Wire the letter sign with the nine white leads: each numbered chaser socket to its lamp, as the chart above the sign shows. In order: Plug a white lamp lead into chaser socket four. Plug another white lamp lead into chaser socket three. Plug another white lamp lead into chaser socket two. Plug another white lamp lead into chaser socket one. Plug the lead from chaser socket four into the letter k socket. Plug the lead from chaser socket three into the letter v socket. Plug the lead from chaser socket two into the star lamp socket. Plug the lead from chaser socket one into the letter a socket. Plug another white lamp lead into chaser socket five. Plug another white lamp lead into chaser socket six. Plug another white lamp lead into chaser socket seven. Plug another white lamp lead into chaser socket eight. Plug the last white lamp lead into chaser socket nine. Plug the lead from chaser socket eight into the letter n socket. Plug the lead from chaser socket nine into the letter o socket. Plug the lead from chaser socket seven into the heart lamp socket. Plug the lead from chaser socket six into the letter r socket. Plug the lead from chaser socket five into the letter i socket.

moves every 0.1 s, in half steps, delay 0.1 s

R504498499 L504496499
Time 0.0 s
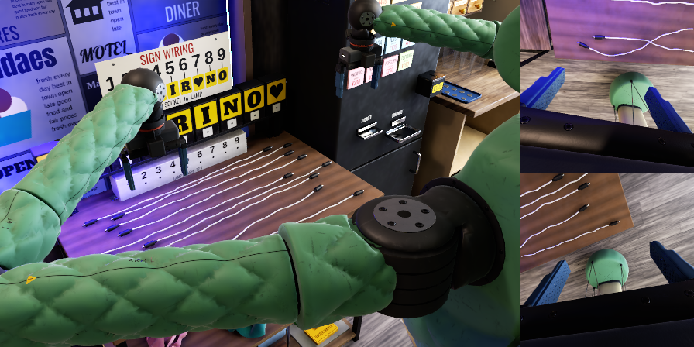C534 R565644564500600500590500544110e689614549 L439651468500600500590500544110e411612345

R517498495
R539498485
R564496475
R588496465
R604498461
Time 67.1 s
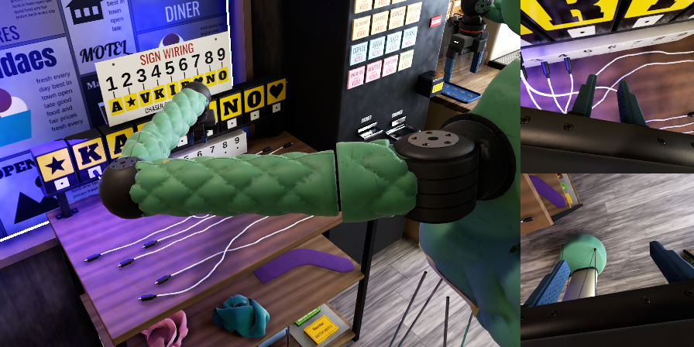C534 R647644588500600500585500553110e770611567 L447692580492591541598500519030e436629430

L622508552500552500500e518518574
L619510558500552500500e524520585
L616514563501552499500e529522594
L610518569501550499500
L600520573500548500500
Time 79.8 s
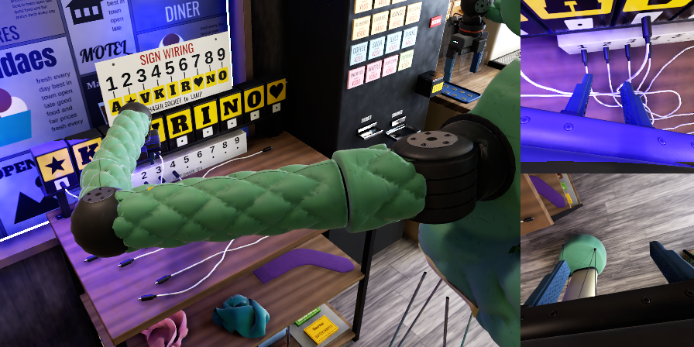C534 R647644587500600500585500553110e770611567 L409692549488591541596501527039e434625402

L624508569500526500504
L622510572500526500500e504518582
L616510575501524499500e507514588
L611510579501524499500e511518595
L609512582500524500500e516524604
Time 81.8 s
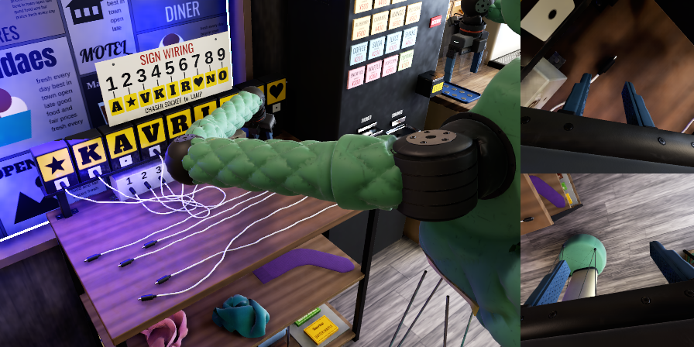C534 R648644587500600500585500553110e770610567 L497715620517591539592500460043e457644477

hold
L496498496
hold
L497496494
hold
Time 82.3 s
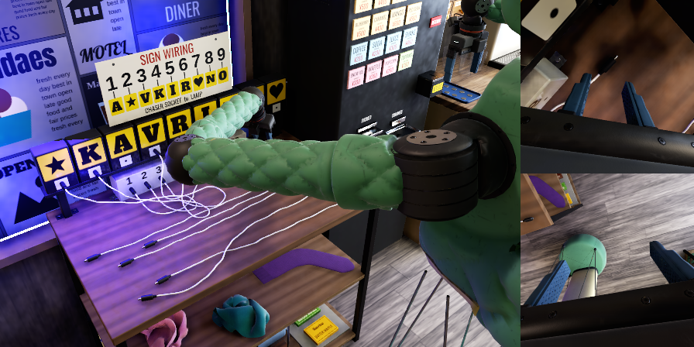C534 R648644588500600500585500553110e770610567 L496716620517591539592500460043e457644477

hold
hold
L503514506500504500500
L507534516500506500500
L512548521500506500500
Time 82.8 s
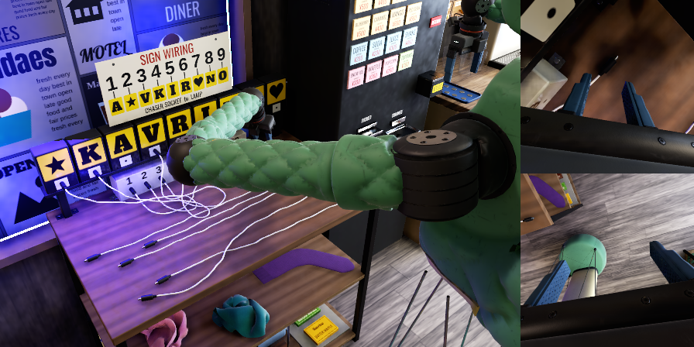C534 R648644587500600500585500553110e770610567 L497718621517591538591500458043e457645478

L512550524501506499500
L508544517e532526533
L507532510
L503518503
L501514499500500500460
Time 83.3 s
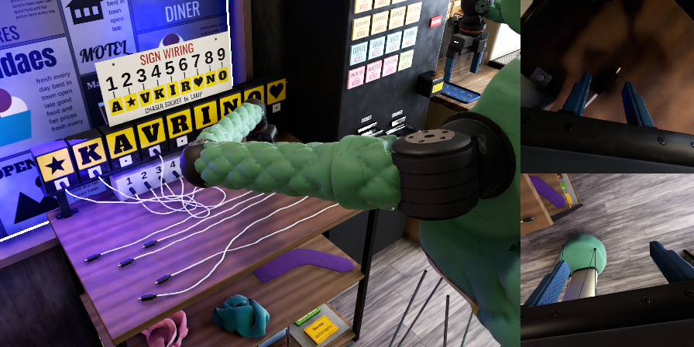C534 R648644588500600500585500553110e770610567 L499730626519591538589500455043e463651484

L500504497500500500460
L500500497500500500460
L501498499500500500469
hold
hold
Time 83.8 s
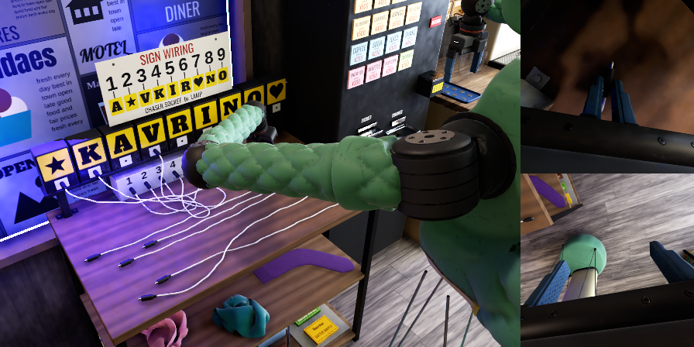C534 R648644587500600500585500553110e770610567 L499731627519591538589500455013e464652484

hold
hold
L503476492
L505450485
L501418472501496501500
L490404452500492500500e464456468
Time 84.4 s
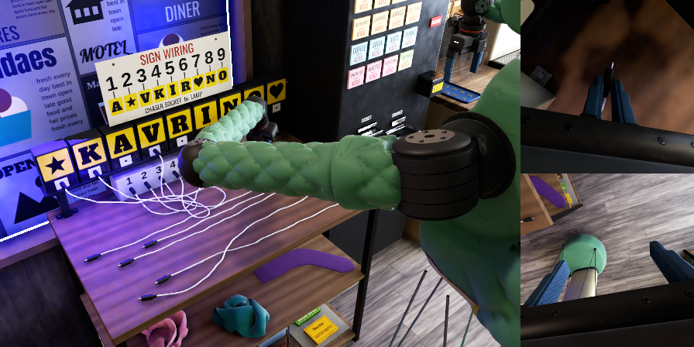C534 R648644588500600500585500553110e770610567 L500725625519591538590500456013e462650483

L459414431500482500500e453456445
L430438415499472499500e451468428
L417456408499468499500e452476416
L411460408500468500500e457480411
L410462409500468500500e462482411
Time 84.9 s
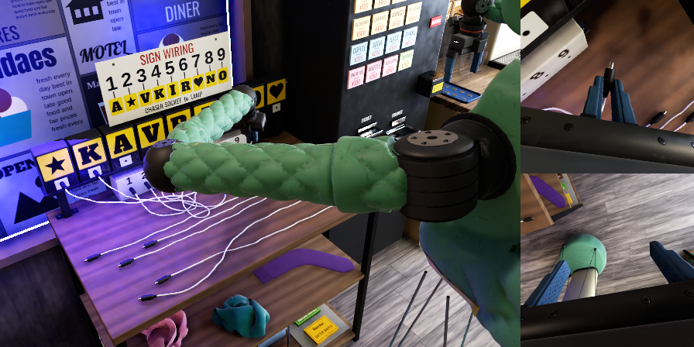C534 R648644587500600500585500553110e770610567 L485707605510591541597500477013e448639463

L411462408499466499500e467478413
L406464407500466500500e471480412
L403468410500466500500e476482415
L401474414500468500500e482484423
L399478417499468499500e486486428
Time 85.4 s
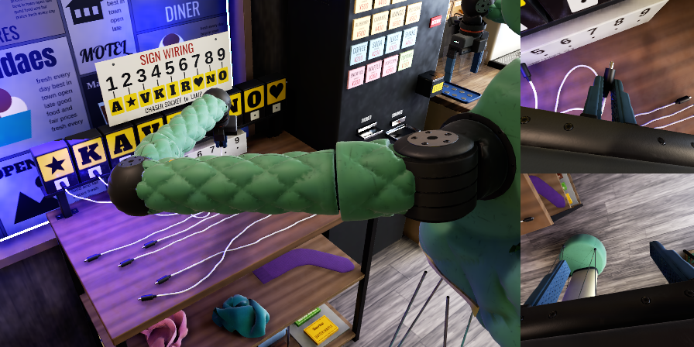C534 R648644587500600500585500553110e770610566 L460697581497590543600500508013e438632436

L391484421499468499500e490490432
L391486427500470500500e493488440
L387492431499470501500e495492449
L384498437499470501500e498498460
L380502441500470500500e499500467
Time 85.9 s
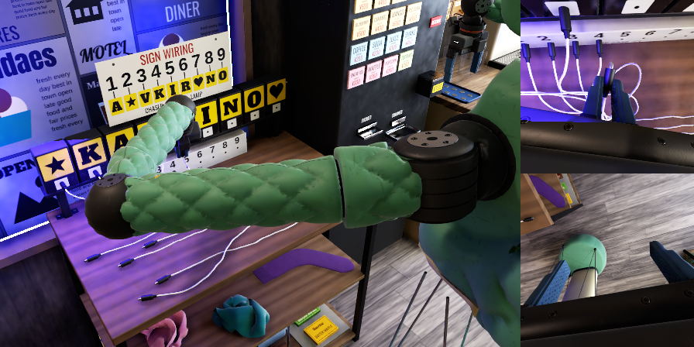C534 R648644587500600500585500553110e770611567 L429695561485591539593500536013e435628415

L382504447501472501500e499496476
L386504451501474501500
L400504465500478500500
L422506488499484501500
L446508510500492503500
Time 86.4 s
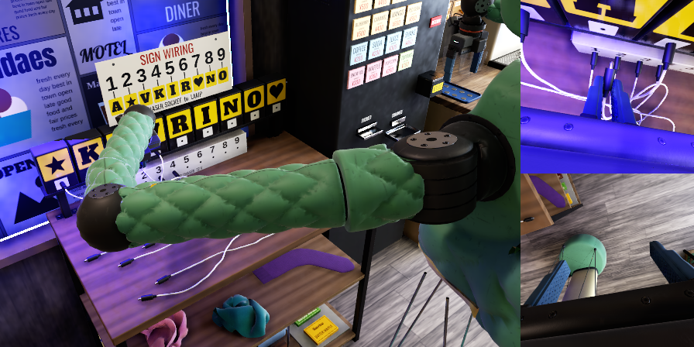C534 R647644587500600500585500553110e770611567 L400696550477591535582499557013e434627407

L464508523
L475506526
L488500517500500500500
hold
L501494499
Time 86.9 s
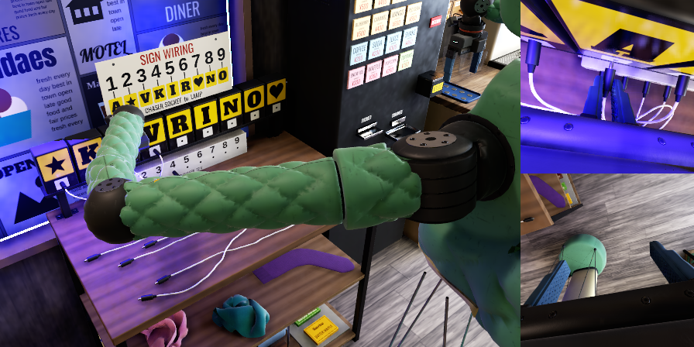C534 R647644588500600500585500553110e770611567 L392699555475591534581500559013e435629414

hold
hold
hold
L503498500
L504498502
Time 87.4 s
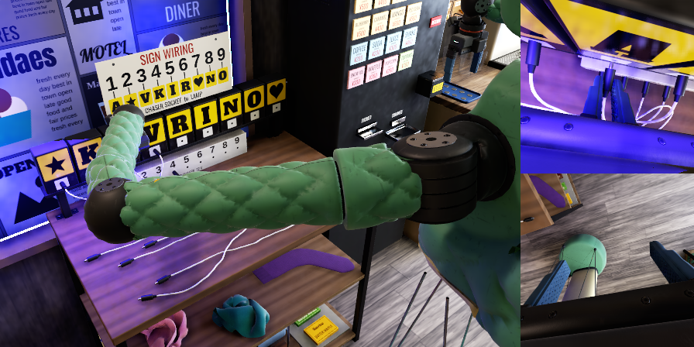C534 R647644587500600500585500553110e770611567 L392699555475591534581500559013e435629414

hold
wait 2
L501498499
L500500503
L497502506
L496500507
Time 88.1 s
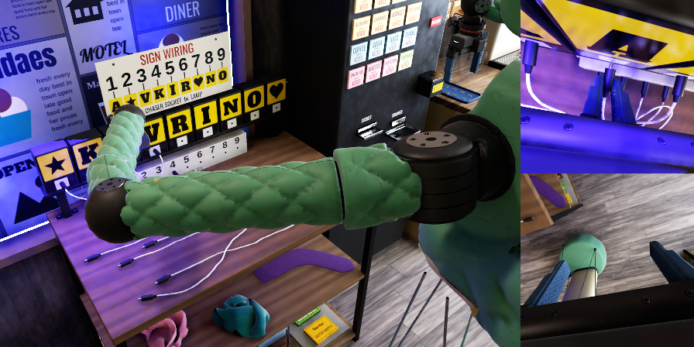C534 R647644587500600500585500553110e770611567 L392699556475591534581500559013e435630415

L496498507
L494498508
L491498511
L490498513
L490498513
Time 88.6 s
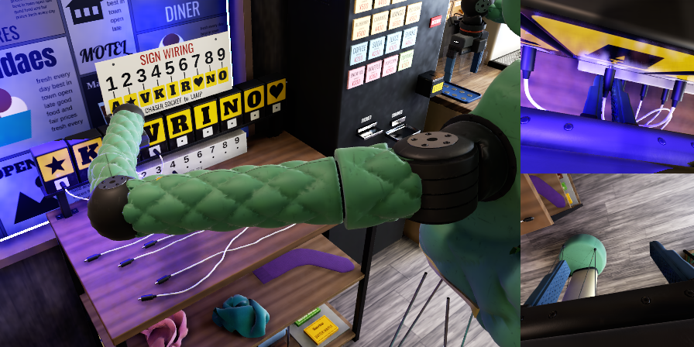C534 R648644587500600500585500553110e770611567 L391699557476591533581500559013e435630417

hold
hold
L499498499e500496511
L502498496
L503498494
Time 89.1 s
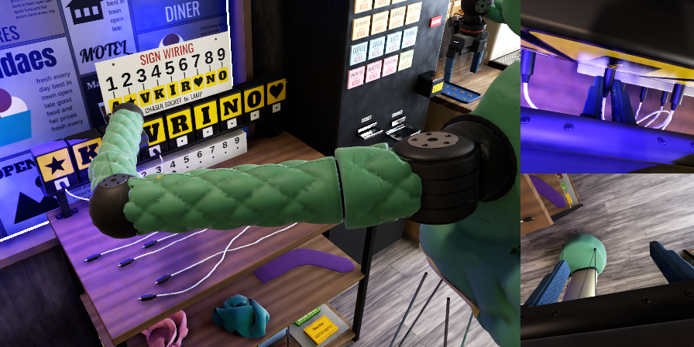C534 R647644587500600500585500553110e770611567 L391699558476591534581500559013e435630418

hold
hold
L503498497500500500517
hold
hold
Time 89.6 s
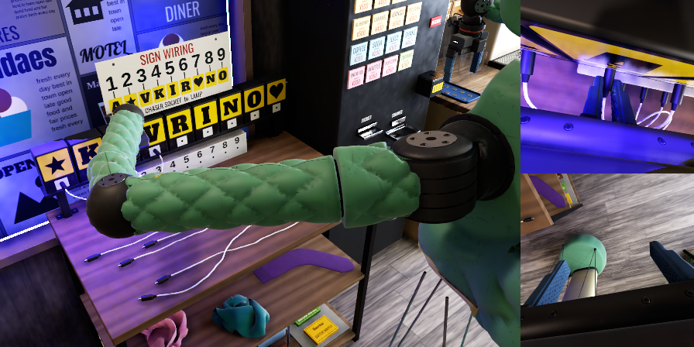C534 R647644587500600500585500553110e770611567 L391699558475591534581500559013e435629417

L503496497
L504486493
L509466486
L532452478500506500500
L567454472500514500500
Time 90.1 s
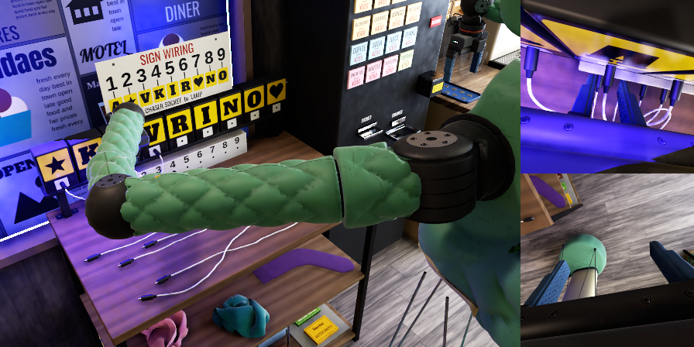C534 R647644587500600500585500553110e770611567 L392697556475591534581500559030e434628415

L598468484500528500500
L617488510500540500500e500500500
L628504530499548499500e501508521
L629508537499552499500e501508530
L628510535501552499500
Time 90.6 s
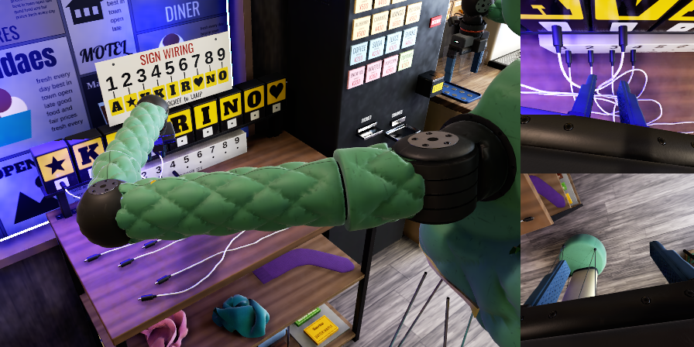C534 R648644587500600500585500553110e770610567 L418691556485591540594501533030e434626409

L634508533501554499500
L630508528500552500500
L631510530500552500500e505516554
L629514531500552497500e506516561
L624516531499550499500e508520567
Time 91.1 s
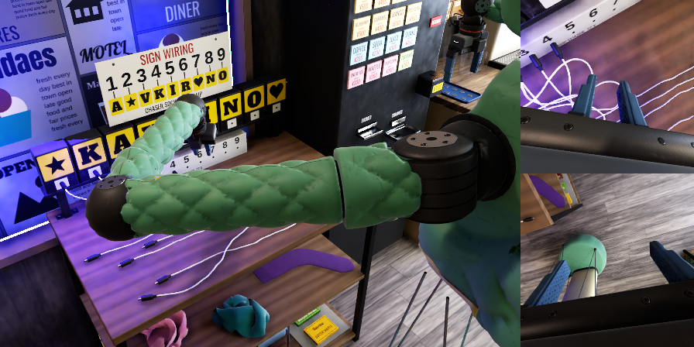C534 R648644587500600500585500553110e770610567 L453694565506591542599501485030e435629417

L625522530500550500500e511526572
L625522530501550499500e514526575
L624524528501548499500e518530580
L624526528500548500500e522530587
L615536525500546500500e526534588
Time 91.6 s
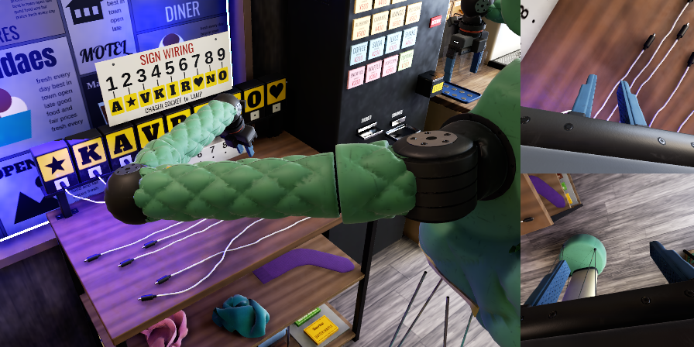C534 R648644588500600500585500553110e770610567 L487700573524591535582500442030e438635434

L601548522500542500500e528538578
L575552514499530499500e526536561
L537548506501516499500e519532537
L510534499
L502516496500500500500
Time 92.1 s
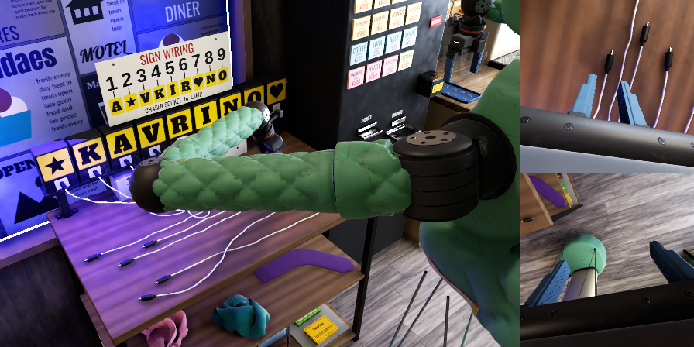C534 R648644588500600500585500553110e770611567 L510713579534591525559500419030e443642449

hold
hold
hold
hold
hold
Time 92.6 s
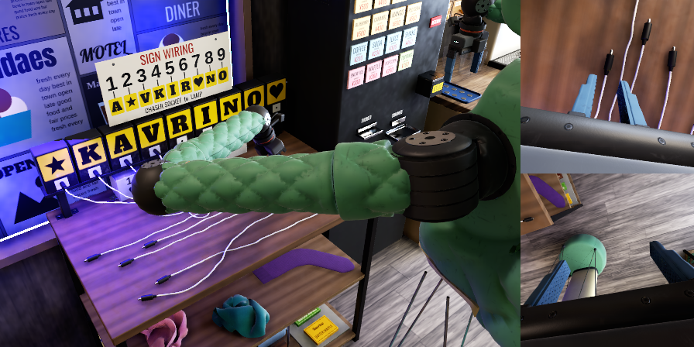C534 R648644587500600500585500553110e770611567 L510715579534591525559500419030e444644450

L497496494
L497496494
hold
hold
L510514504
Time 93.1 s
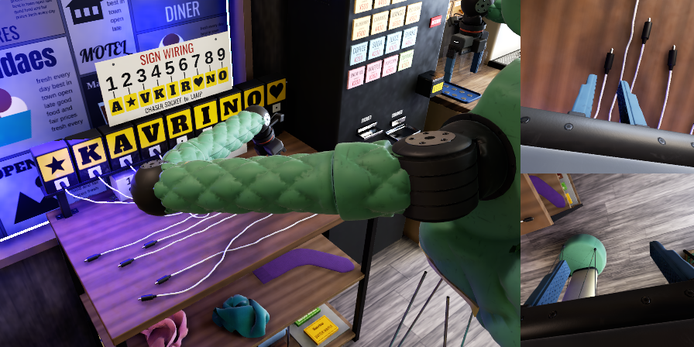C534 R648644587500600500585500553110e770611567 L510715579534591525559500419030e444644449

L520532512500502500500
L529546516
L531550518
L525546512
L514534509e516522523
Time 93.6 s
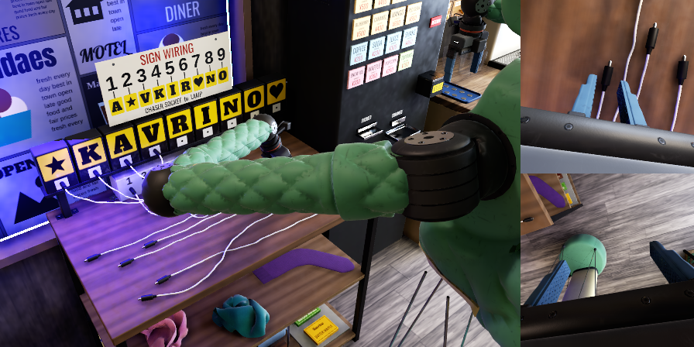C534 R648644588500600500585500553110e770611567 L516726583534591524558500419030e447649455

L507524502e511512517
L501514499501502499470
hold
L500500497500500500500
hold
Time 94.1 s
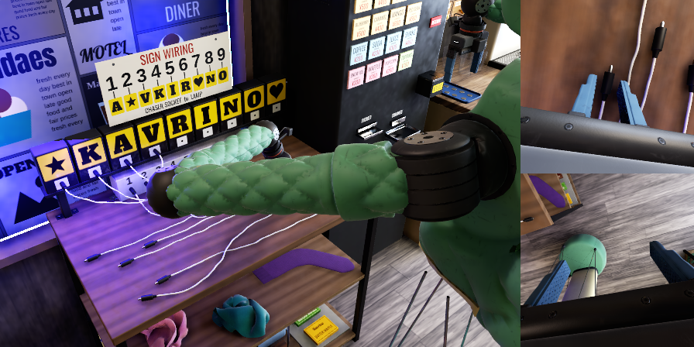C534 R648644587500600500585500553110e770611567 L517731584535590524557500418030e449652457

hold
L500500497500500500500
hold
hold
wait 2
L500474497
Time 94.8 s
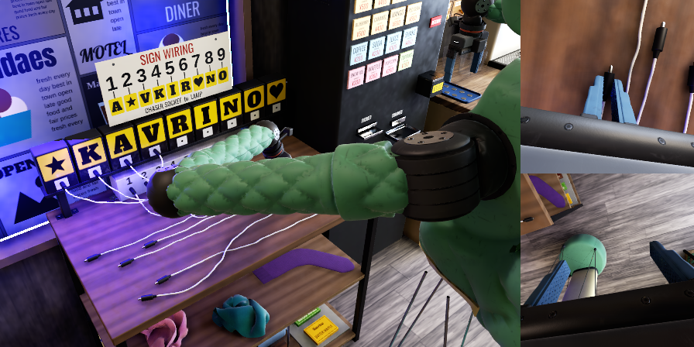C534 R648644588500600500585500553110e770611567 L517731584534591524558500418012e449652457

L497450497500498500500
L473434495500484500500
L449436490500466500500
L427448490500454500500e480472464
L421472487500450500500e482480461
